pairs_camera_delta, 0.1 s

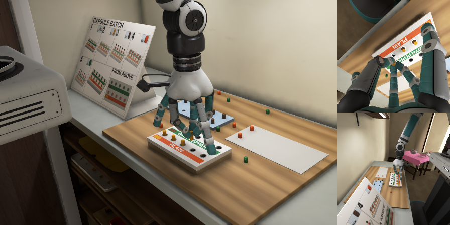R 52 41 776, 8 91 41, 79 -31 53, 4, tips 0 -11 147, 92 -30 144, 6 8 147, -6 8 147, -99 -32 141. Base. Camera 451, -8 -91 -41

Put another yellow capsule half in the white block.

position x=+1 y=+11 z=+5 grip=-4 thumb thumb_x=+0 thumb_y=+10 thumb_z=-5 index index_x=+0 index_y=+0 index_z=+0 middle middle_x=-5 middle_y=-6 middle_z=-4 ring ring_x=+5 ring_y=-8 ring_z=-5 little little_x=+0 little_y=+0 little_z=+0 | base forward=+0 left=+0 turn_left=+0.0
